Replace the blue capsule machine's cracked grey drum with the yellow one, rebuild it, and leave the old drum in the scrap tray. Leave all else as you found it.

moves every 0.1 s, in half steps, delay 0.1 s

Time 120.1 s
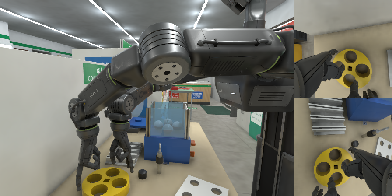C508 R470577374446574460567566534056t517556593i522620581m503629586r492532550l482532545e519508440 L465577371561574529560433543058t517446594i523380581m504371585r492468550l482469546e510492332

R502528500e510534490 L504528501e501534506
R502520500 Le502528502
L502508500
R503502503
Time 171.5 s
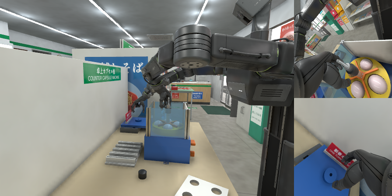C508 R485568533500600500401500515058t513504605i519574605m505575605r492533556l482533550e576491539 L523542443501600500437500422035t511484604i518437605m504436605r490436602l476434592e531484358

Lt501501500
hold
hold
hold
hold
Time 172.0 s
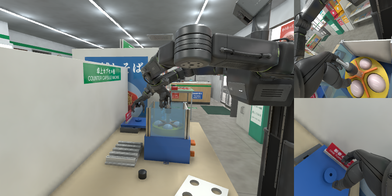C508 R485568533500600500401500515058t513504605i519574605m505575605r492533556l482533550e576491539 L523542442500600500437500422035t512485604i518437605m504436605r490436602l476434592e531484358

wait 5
L491502484
L488502471
L506502454e508500465
L535502444e516488444
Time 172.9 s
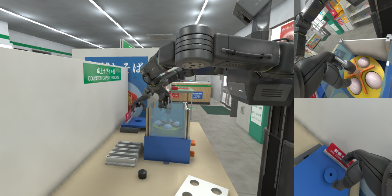C508 R485568533500600500401500515058t513504605i519574605m505575605r492533556l482533550e576491539 L521542440500600500437500422036t512485604i518435605m504436605r490436602l476434592e532485356

L560502440
L572502444i501511500
L563502473i501510500m502509499
L545500510i500502500m501508499r502508499
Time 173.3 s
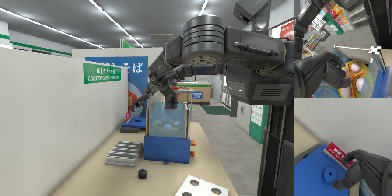C508 R486568533499600500401500515058t513504605i519574605m505575605r492533556l482533550e576491540 L530542432500600500438500422037t512485604i517437605m503434606r488429603l476434592e535483347

L512500550i500499500m500502500
L484500572r500501500
L460500569m500499500e480504573
L450498550e485508560
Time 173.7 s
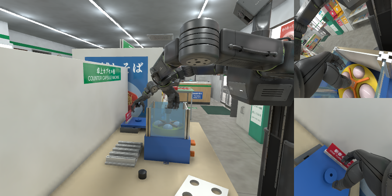C508 R485568532500600500401500515058t513504605i519574605m505575605r492533556l482533550e576491539 L531542440500600500437500422035t513485604i518437605m504437605r490436602l476434592e533483351

L441498507e492512527
L445500469t492492500e500516492
L480502442e509506457
L523500433t499499500e519496434
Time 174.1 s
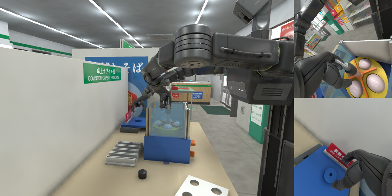C508 R485568533500600500401500515058t513504605i519574605m505575605r492533556l482533550e576490539 L522542441501600500437500422036t512485605i518437605m504437605r490436602l476434592e531484357

L557498435t501500500
L570498442i501510500
L563500473i501510500
L547500510i500502500m500508499r502507499
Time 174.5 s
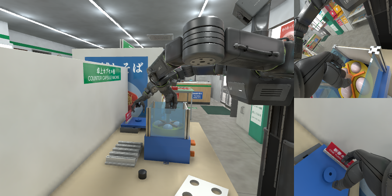C508 R486568533499600500401500515058t513504605i519574605m505575605r492533556l482533550e576491540 L530542432500600500438500422037t513485605i517436605m504434606r488429603l476434592e534483347

L514500550i500499500m500502500r501506499e482496553
L482500572r500501500
L458500569m500499500
L448498550m500499500
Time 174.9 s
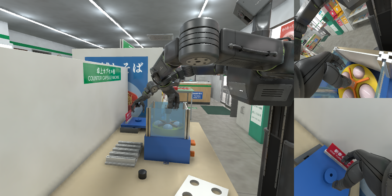C508 R485568532500600500401500515058t513504605i519574605m505575605r492533556l482533550e576491539 L531543440500600500437500422035t513485605i518437605m504437605r490436602l476434592e533483352

L443498508
L445500469t491492499e503506488
L482500443e509502457
L520500437t499499500e514496444
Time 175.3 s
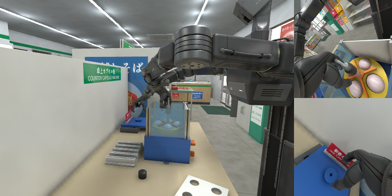C508 R485568533500600500401500515058t513504605i519574605m505575605r492533556l482533550e576491539 L522543441501600500437500422036t512485604i518436605m504437605r489436602l476434592e531485357

L547502465e510498465
L546504496t501501500i501510499e504494493
L526506514i501510499e496498518
L502502521500494500500i501503500m501505499e492502525
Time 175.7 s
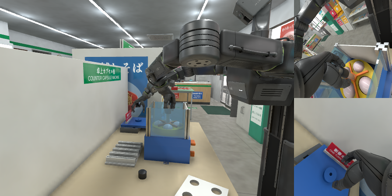C508 R486568533499600500401499515058t513504605i519574605m505575605r492533556l482533550e576491540 L528543437500600500438500422037t512485604i517436605m503434606r489436602l476434592e533484351

L492500517498460500500i500499500e503484497
L494500509500420500500m499500500e514456474
L500500500500394502500m500499500e523422470
L505496497502388502500
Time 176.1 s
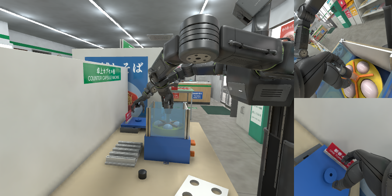C508 R485568533500600500401500515058t513504605i519574605m505575605r492533556l482533550e576491539 L526544439500600499461499408036t512485604i517437605m503437605r489436602l476434592e533481351

L505496497502416500500
L504496499504452499500
hold
hold
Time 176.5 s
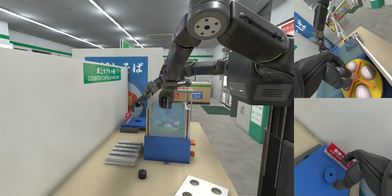C508 R485568533499600500401499515058t513504605i519574605m505575605r492533556l482533550e576491539 L527543439500600500505500400036t512485604i517436605m504436605r489436602l476434592e537465351

hold
hold
Lt500496500i500504500m500504500r500504500l501504500
Lt500495500m500505500r500505500
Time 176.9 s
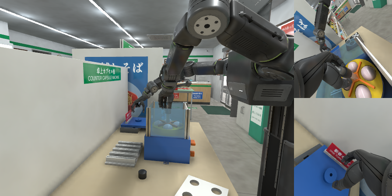C508 R485568532500600500401500515058t513504605i519574605m505575605r492533556l482533550e576491539 L527543439500600500506500400036t512485604i517437605m504436605r489436602l476434592e538464351

Li500504500r500505500l500504500
Lt500496500i500504500m500505500r500505500l500504500
Lt500497500m500505500r500505500l500504500
Lt500497500i500499500m500505500r500505500l500505500
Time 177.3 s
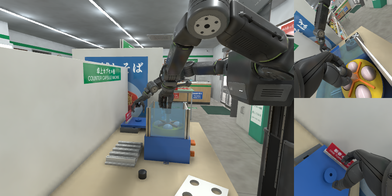C508 R485568533500600500401500515058t513504605i519574605m505575605r492533556l482533550e576491539 L527543439500600500506500400025t513480604i517441605m504442605r489443602l477440592e538465351

Lt500496499i500502499m500501499l500505500
Lt502478493i500512497m500505498
Lt504467485i500518494m500509496
Lt504469486i499517495
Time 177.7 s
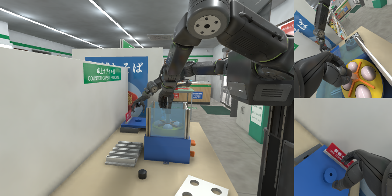C508 R485568533500600500401500515058t513504605i519574605m505575605r492533556l482533550e576491539 L527543439500600500506500400022t513477604i518442605m503443605r489447602l477445592e538465351

L502498500500512500500t503469486i499518494m500511496r500501500l500501500
L502498500498540500500t504468485i499520494m501512496
L502498500498568500500t505464481i499522492m501513495
L502498498500588500500t505460477i498524490m501513494e477594501
